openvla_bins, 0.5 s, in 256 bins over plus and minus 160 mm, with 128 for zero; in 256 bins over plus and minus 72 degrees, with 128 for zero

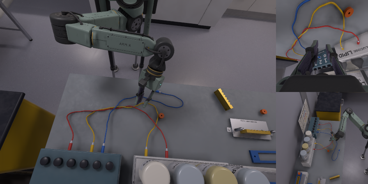R 19 44 610, -28 79 55, 79 51 -33, 23. Base. Camera 697, 7 -41 -91

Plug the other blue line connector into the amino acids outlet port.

156 105 145 155 84 98 48 128 128 128
